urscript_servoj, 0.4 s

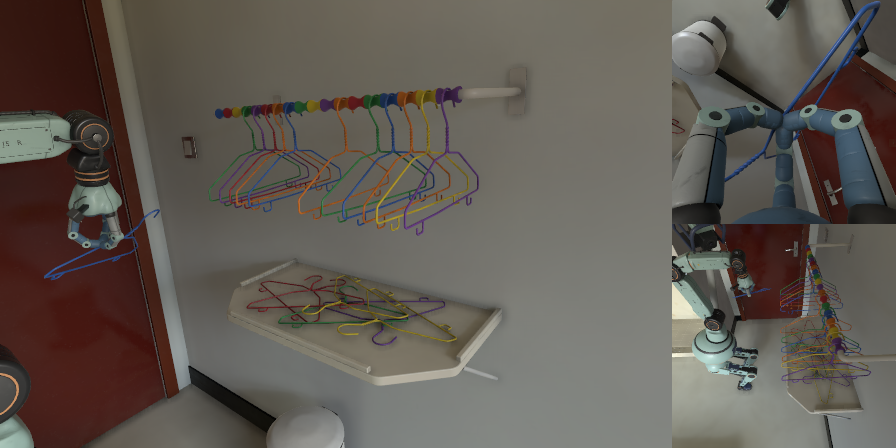R joints 2 -32 109 15 91 -107, 228 56 238, 1 25 -97, -25 94 24, 0, tips 0 -10 132, 4 5 133, -7 4 133. Torso joints 92. Base. Camera -114 -880 490, 75 61 -27, 61 -79 -7
servoj([0.0430, -0.5649, 1.9046, 0.2642, 1.5817, -1.8638])
rq_move(255)
set_thumb([0.000, -0.010, 0.132])
set_index([0.004, 0.005, 0.133])
set_middle([-0.007, 0.004, 0.133])
set_torso([0.092])
set_base([0.000, 0.000, 0.0000])

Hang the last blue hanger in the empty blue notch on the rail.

servoj([0.0177, -0.5155, 1.8189, 0.2116, 1.5407, -1.6301])
set_thumb([0.000, -0.006, 0.130])
set_index([0.001, 0.000, 0.129])
set_middle([-0.002, 0.001, 0.129])
